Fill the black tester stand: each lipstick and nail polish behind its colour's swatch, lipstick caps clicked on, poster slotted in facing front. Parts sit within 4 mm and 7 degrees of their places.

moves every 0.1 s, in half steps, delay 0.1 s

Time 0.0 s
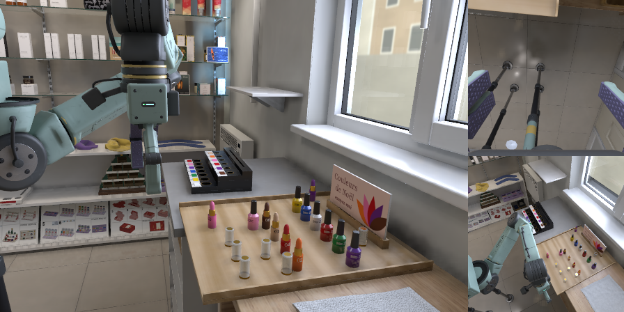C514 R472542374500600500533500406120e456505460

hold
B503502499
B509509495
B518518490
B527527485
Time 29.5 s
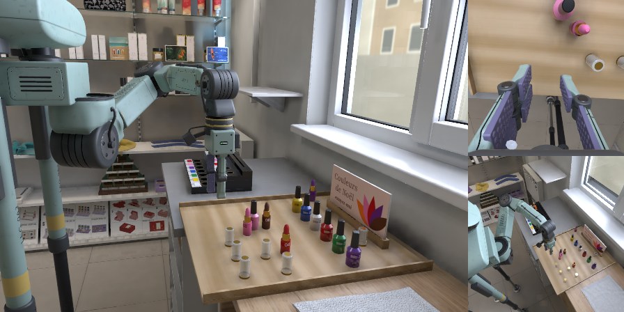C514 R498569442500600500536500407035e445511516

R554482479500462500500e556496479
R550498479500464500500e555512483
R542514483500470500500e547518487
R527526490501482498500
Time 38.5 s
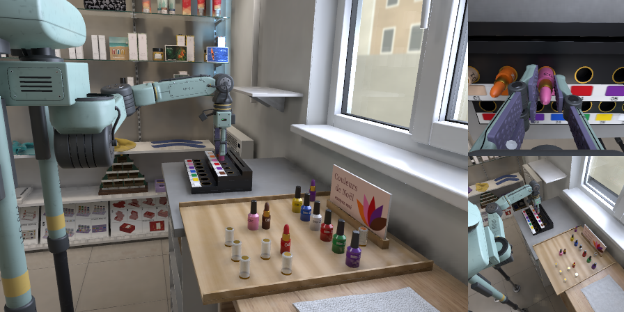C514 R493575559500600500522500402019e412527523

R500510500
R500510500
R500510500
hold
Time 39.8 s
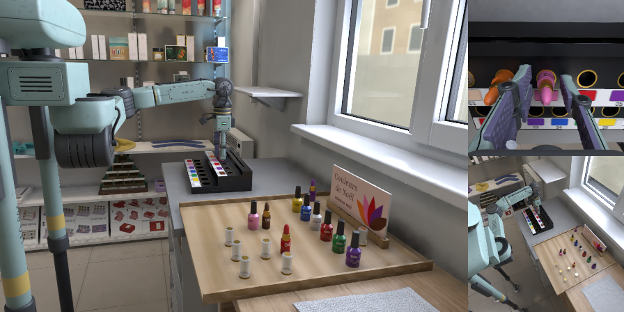C514 R493579559500600500522500402035e411529523

R500490500
R500472500
R501448498e506468496
R502424494e509456493
R507418473e507458492
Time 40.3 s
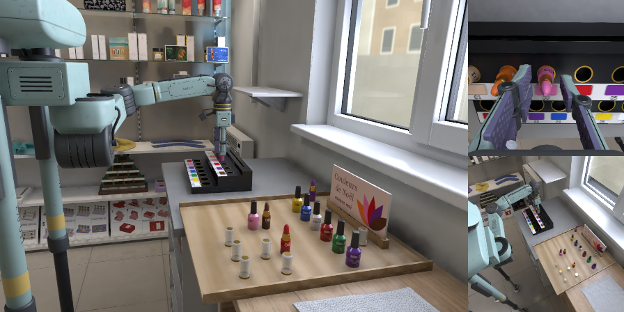C514 R493571559500600500522500402035e412524522

R517430438e503462491
R524454409e501470492
R526480395e499484496
R529496387e505490498
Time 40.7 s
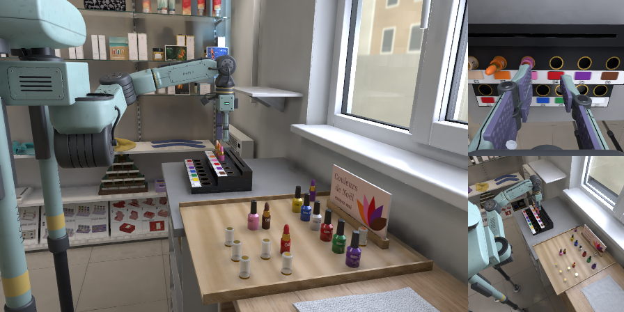C514 R497558546500600501521501402035e412517520

R531504386e511488498
R531506388e518488498
R530506385
R529506387
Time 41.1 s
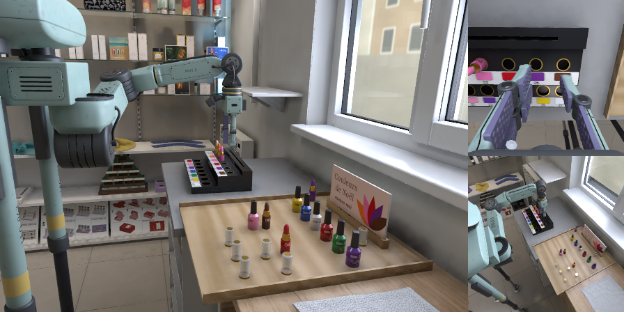C514 R503559523500600501522501402035e415515520

R532506386e539492499
R531506388e544484494
R530506385e551482493
R530506385e556484492
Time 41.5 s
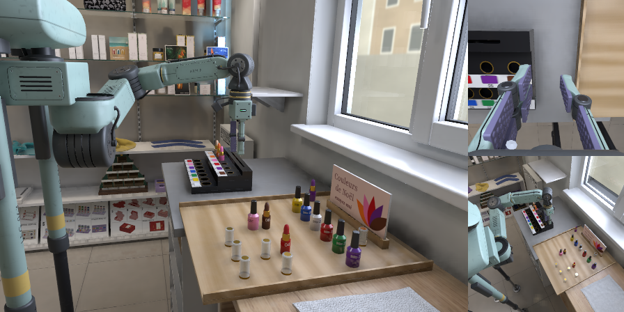C514 R510560499500600501522501402035e424512519

R531506388e563484488
R530506390e567482483
R530506390e572486481
R530506385e586512486
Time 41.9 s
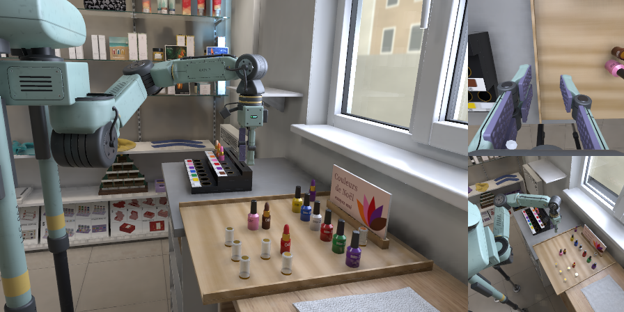C514 R516561476500600501522501402035e438508516

R529506387e591518481
R530506390e587502469
R530504390e582486459
R530504385e592504456
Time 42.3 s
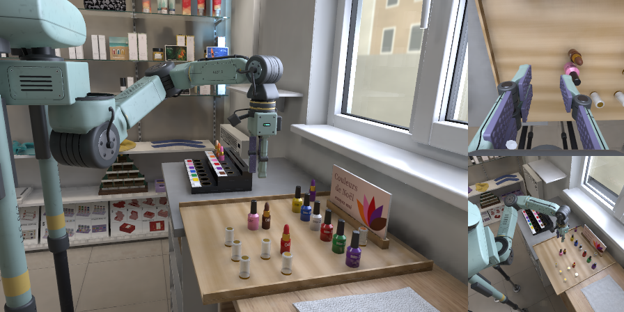C514 R523562453500600500522501402035e457509510

R529506387e597520453
R531508388e594516444
R530510390e582500435
R526518403e568498439
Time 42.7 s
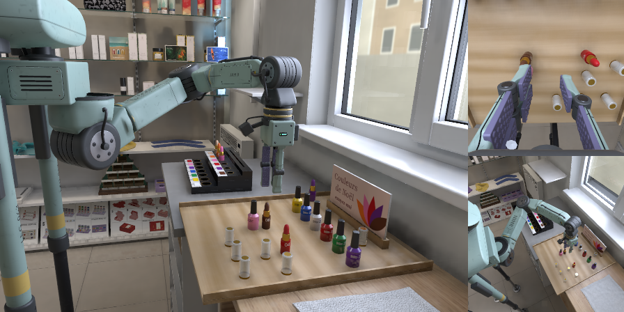C514 R530564430500600500522501402035e477511499

R520532424e553506453
R513538451
R507536475
R502524494
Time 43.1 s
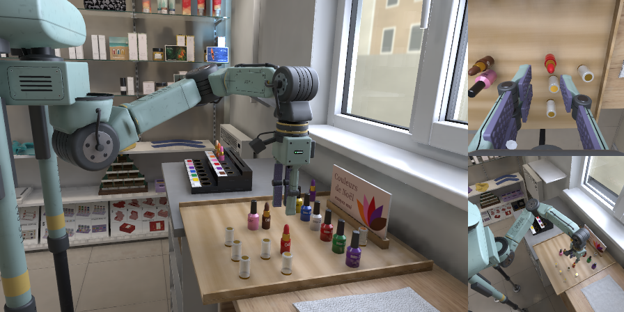C514 R533570416500600501522501402035e485513491

hold
hold
hold
R500514500
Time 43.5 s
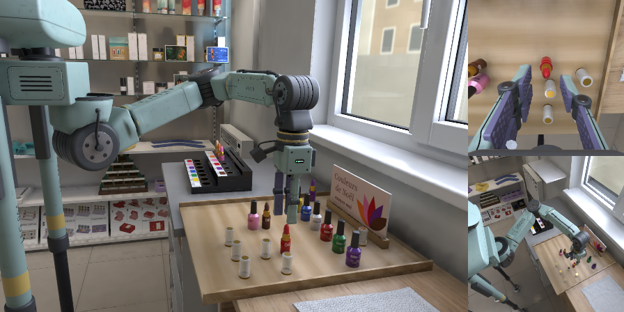C514 R533572415500600500522500402035e485513492

R500528500
R500542500
R500548500e506520502
R500548500e503516503
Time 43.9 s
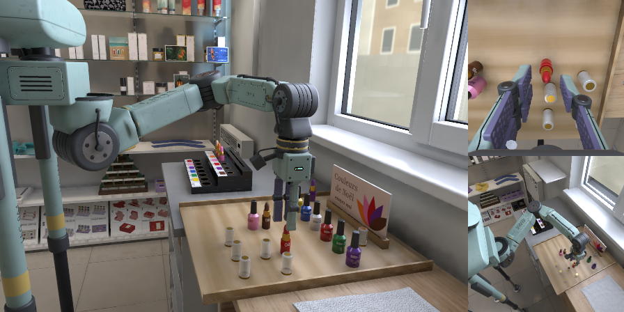C514 R534579415500600500522500402035e486517492

R500538500
R500528500
R500518500
R500510500
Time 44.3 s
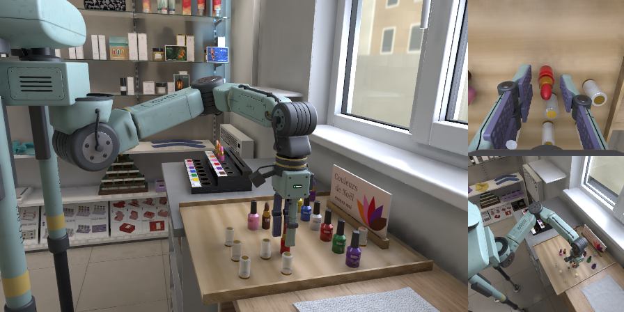C514 R534586415500600500521500402035e487520493

hold
R500500500
hold
R500500500500500500479
hold
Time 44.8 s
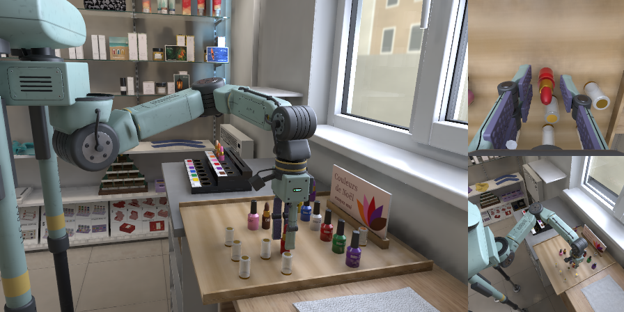C514 R533587415500600500521500402035e487520493

R500500500
hold
hold
hold
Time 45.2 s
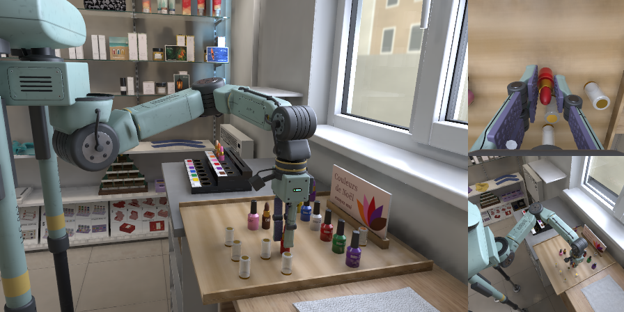C514 R533587415500600500521500402019e487520493

R500496500
R500482500
R499464502
R499440510
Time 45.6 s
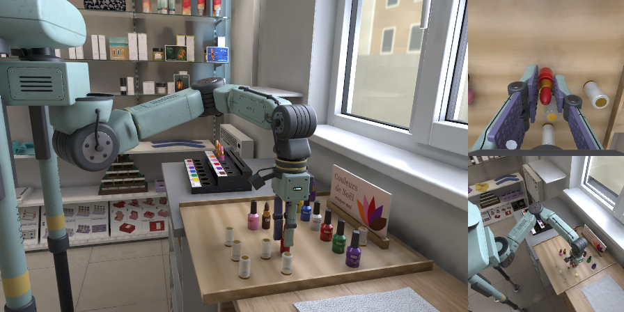C514 R533584415500600500521500402019e487519493

R495422521e475462510
R487422550e456462529
R479436577e439474546
R474458599e426492561
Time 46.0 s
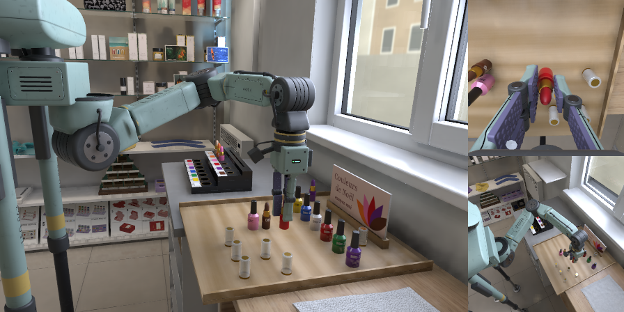C514 R532570422501600500522500402019e478512498

R471476606e421502561
R470490608e420510559
R469496612e414514557
R470498610e417518549
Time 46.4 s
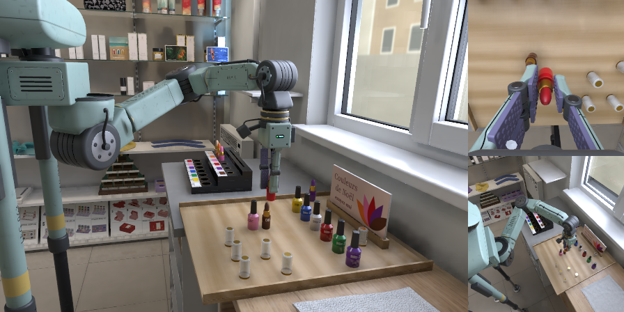C514 R525565444501600500521499402019e461514511

R469498612e415516542
R471498613e417518537
R470498608e422518530
R469498612e421518525
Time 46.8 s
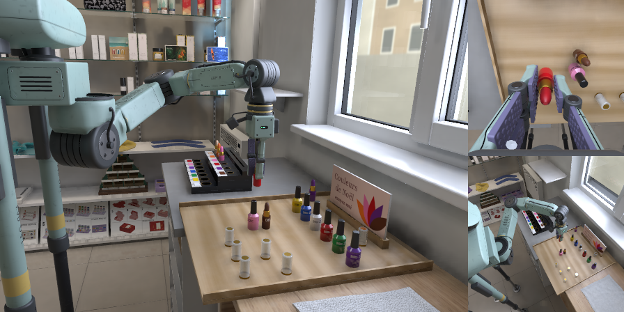C514 R519564467500600500521499402019e443518519

R469498612e425518520
R472498611e431518516
R472498611e430496507
R470498610e432480500
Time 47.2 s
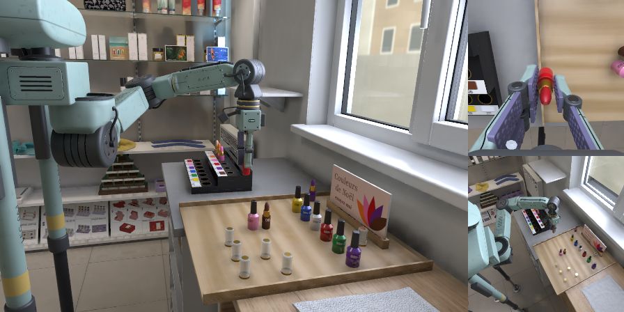C514 R512564490500600499521499402019e427521522

R470496608e441488498
R470496610e453504501
R471498613e457512502
R470498610e466510501
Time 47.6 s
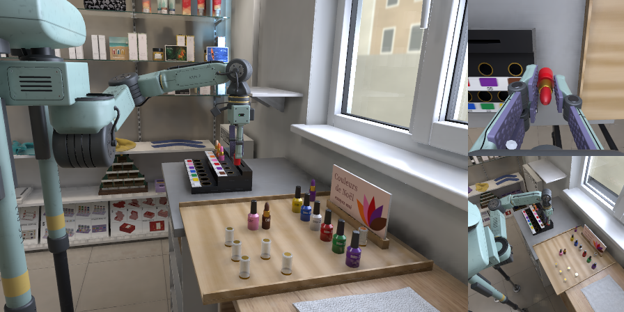C514 R506563513500600499521499402019e416520522

R470498610e472510501
R470502610e478510501
R472508605e487510502
R477524583e489516502
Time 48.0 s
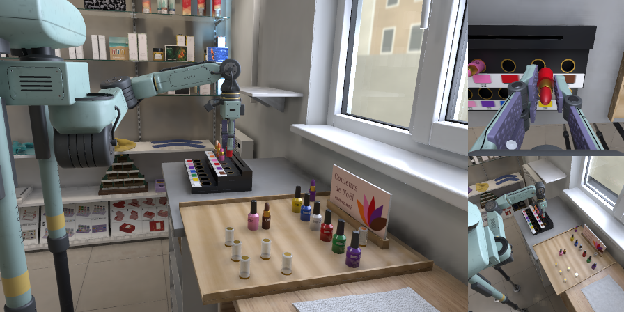C514 R499563536500600499521499402019e412523522

R485538560e490522503
R493542532e497518503
R498536512
R500518500
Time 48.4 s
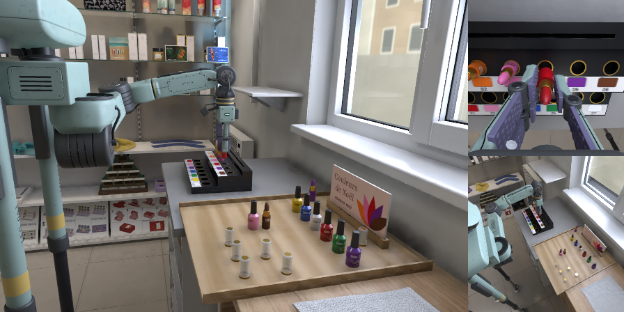C514 R496570546500600499522499402019e411526522

hold
R503500499
hold
hold
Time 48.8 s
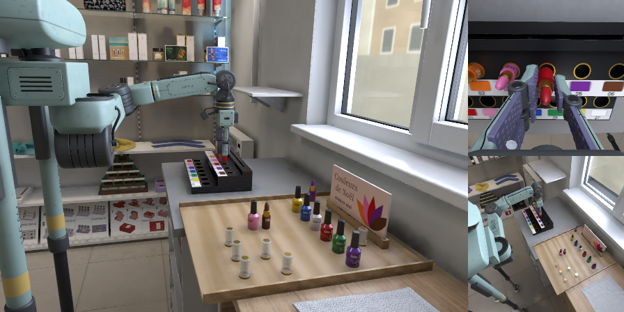C514 R496572546500600500521500402019e410527522

hold
R500502500
R501506498
R501510498
R501512498
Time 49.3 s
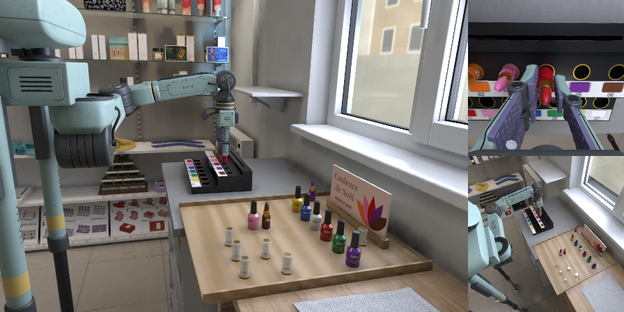C514 R496573546500600500521500402019e410527522

R500512500
R500510500
R500510500
R500512500
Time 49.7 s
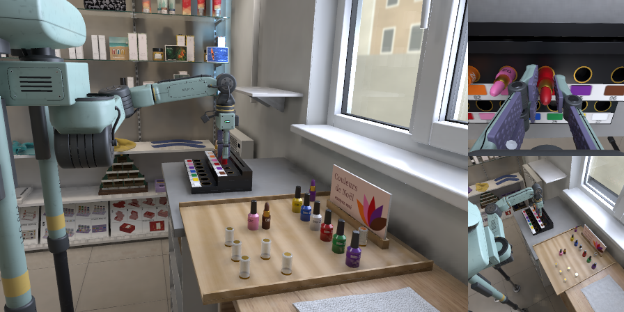C514 R496575546500600500521500402019e410529523

R500512500
R500510500
R500510500
R502510501
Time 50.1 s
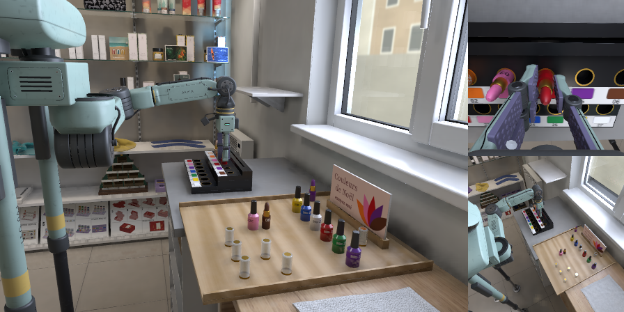C514 R496577546500600500521500402019e410530523

hold
hold
R500502500
hold
hold
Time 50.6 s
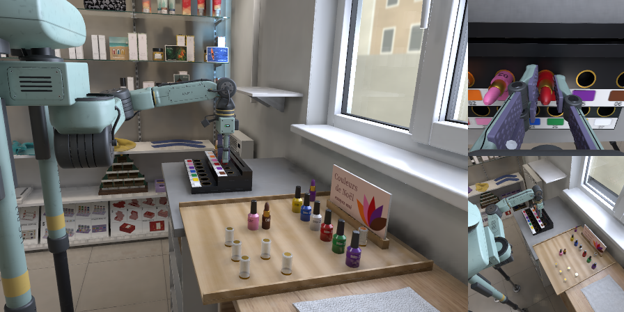C514 R496578546500600500521500402019e410531523

R502502501500500500516
hold
hold
hold
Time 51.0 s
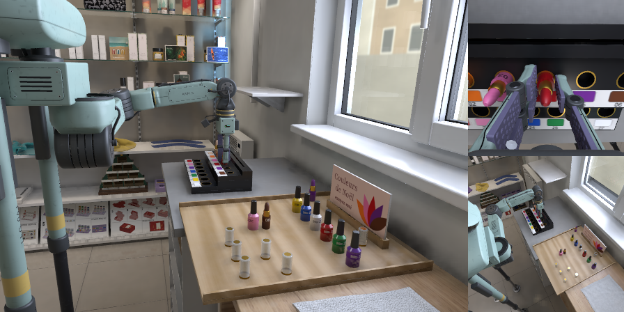C514 R496579546500600500521500402030e410531523

hold
hold
R498490499
R498474499
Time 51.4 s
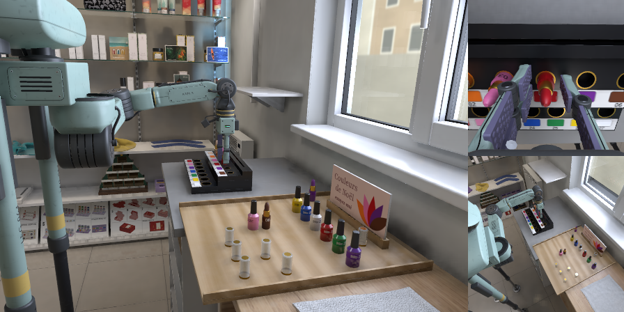C514 R496578546500600500521500402035e410531523

R501450498e508468496
R505426498e515456495
R522418485e525456494
R547432462e548464496
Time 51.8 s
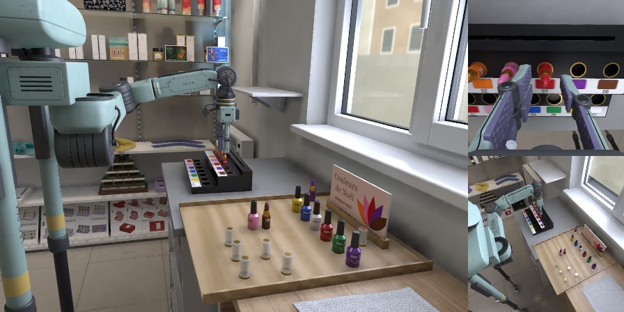C514 R498565545500600500522500402035e413523522

R570456444e567470496
R585480434e573482496
R590498430e582490495
R590508430e581496492
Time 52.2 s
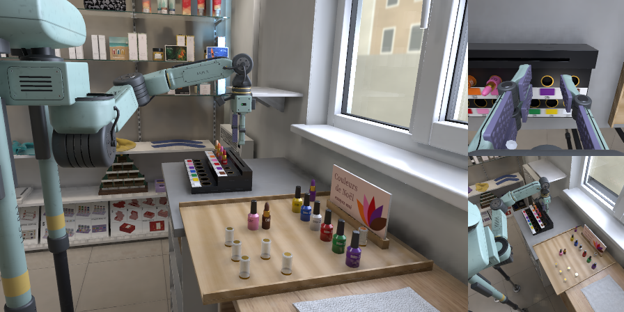C514 R512559534500600500521500402035e423519521

R588510431e582500489
R588510431e582500484
R588510431e581500480
R588508429e585500475
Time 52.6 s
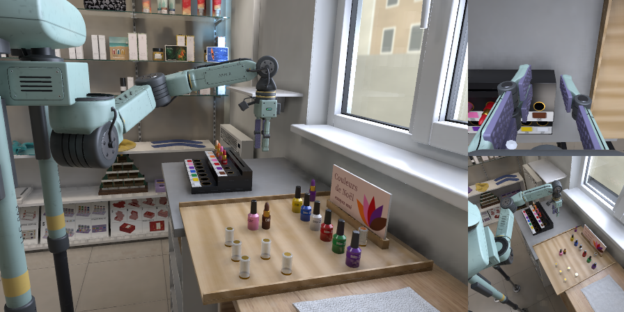C514 R533561518499600500521500402035e445519518

R590508430e587502469
R591510428e587502463
R590512432e585504458
R588514431e587506452
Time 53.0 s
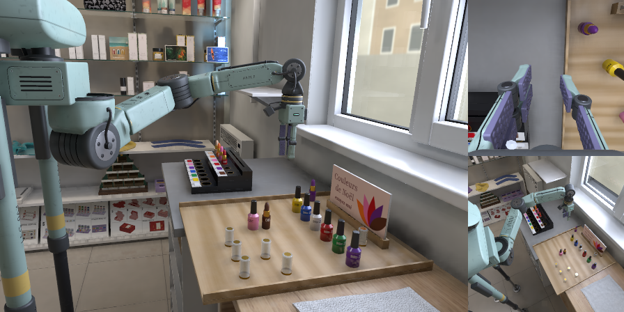C514 R552563504499600500522500402035e464519511

R576522440e575512456
R559536453e556518467
R538540471
R519538488
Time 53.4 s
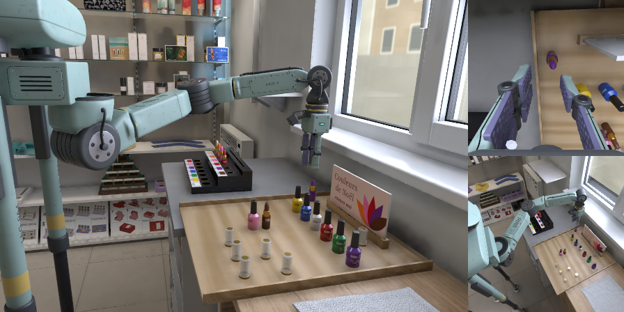C514 R565569494499600500521500402035e476522503

R505524498
hold
hold
R500500500
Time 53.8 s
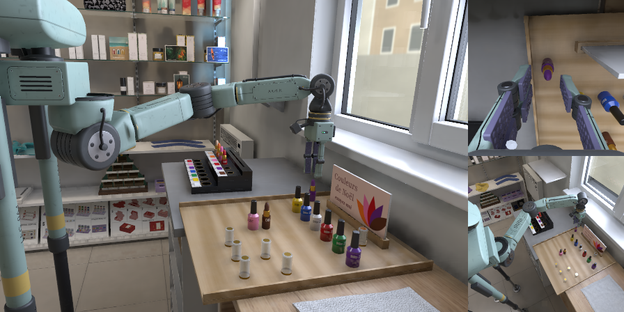C514 R565572493500600500521500402035e477524504

hold
R500508500
R499518497
R497534497
R497546497
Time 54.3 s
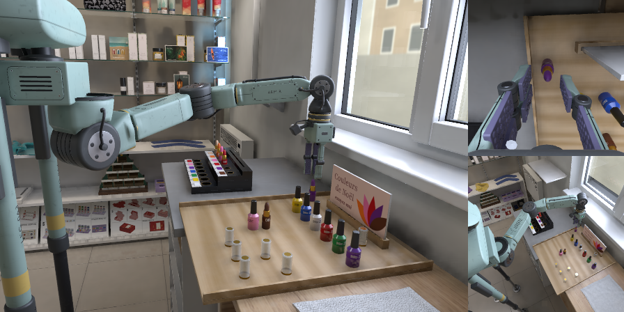C514 R565575493500600500521500402035e476526504

R497550497e497522508
R499544497e501516504
R500534500e501512503
R499524502
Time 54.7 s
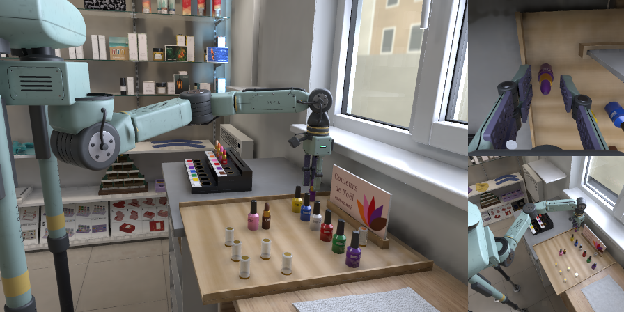C514 R565584493500600500521500402035e476530506

R499514502
hold
hold
hold
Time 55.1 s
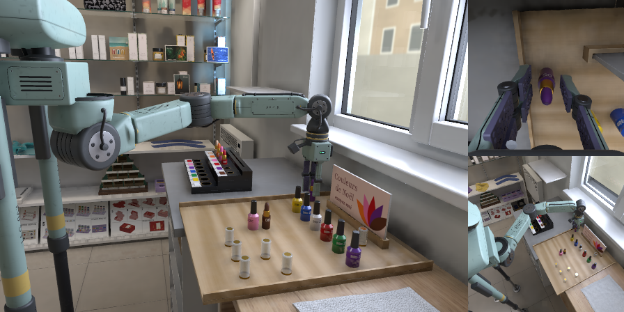C514 R565587493500600500521500402035e476531506

R500500500500500500479
hold
hold
hold
hold
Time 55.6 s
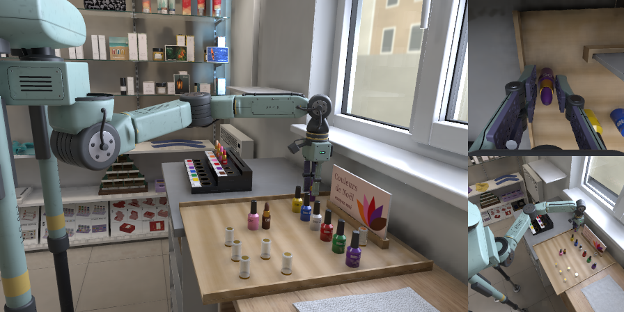C514 R565587493500600500521500402020e476531506

hold
hold
hold
R500490500
R500474500
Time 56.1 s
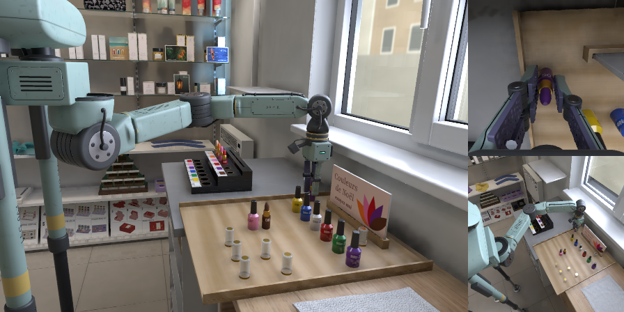C514 R565587493500600500521500402019e476531506

R495452502
R487432508
R467426522e470460513
R440436538e445462530
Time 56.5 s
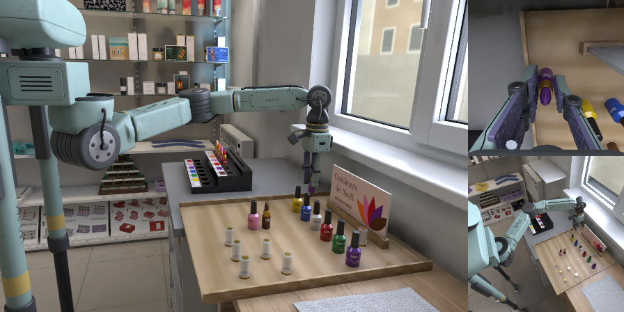C514 R563576494500600500521500402019e473525507

R418456552e422474542
R407472559e409486547
R403484559e406494543
R405488560e406496537
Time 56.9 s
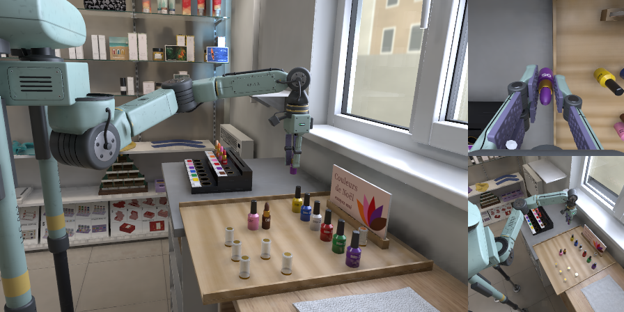C514 R546567504501600501521500402019e454521516

R404490562e407496531
R404492562e409500525
R405492560e406502520
R402490561e404502515
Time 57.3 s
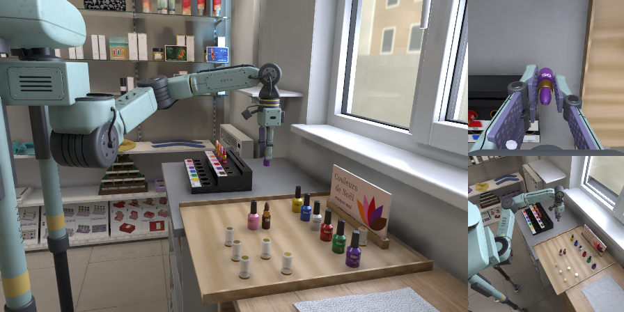C514 R529566515501600500521500402019e440520520

R405492560e412504509
R407496559e411508505
R416510553e421510502
R435528541
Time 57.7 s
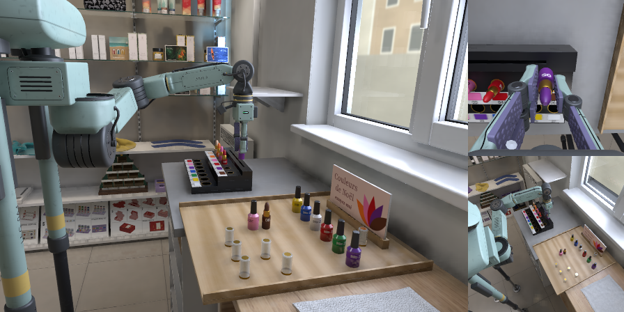C514 R506564528501600500521500402019e416522522

R462538525499500502500
R483538511
R497526503
R501512498
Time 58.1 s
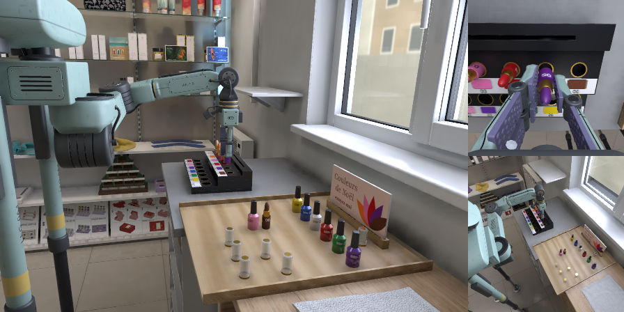C514 R499571533500600500522500402019e411526522

hold
R500500500
hold
R500502500
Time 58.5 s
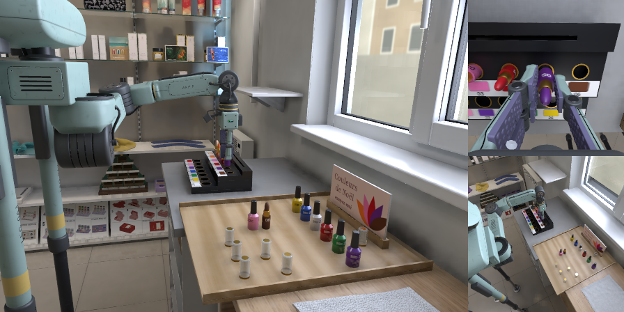C514 R499572533500600500521500402019e411527522

R500506500
R500510500
R499512502
R498512499
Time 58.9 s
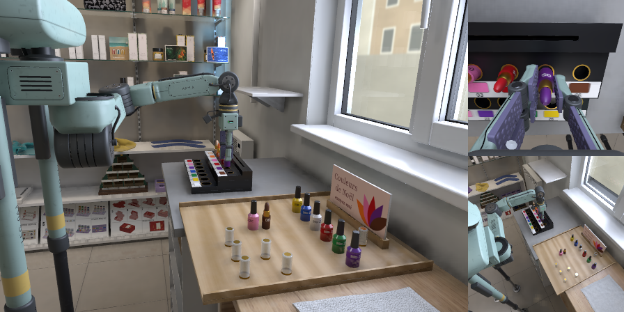C514 R499573533500600500522500402019e411528523

R498510499
R500510500
R500510500
R500512500
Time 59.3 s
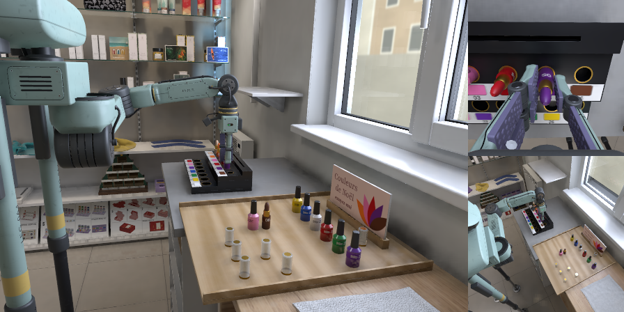C514 R499576533500600500522500402019e410529523

R500510500
R500510500
R500508500e498498499
R500506500
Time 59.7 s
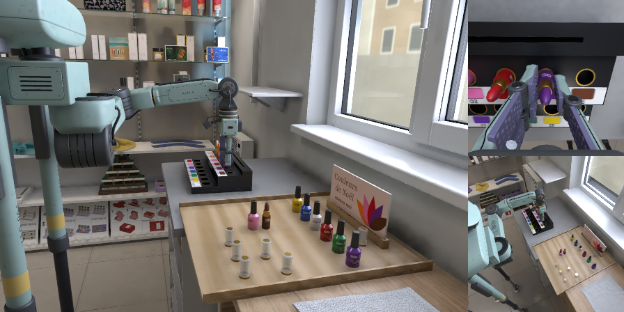C514 R499578533500600500522500402019e410530523

hold
hold
R500500500500500500516
hold
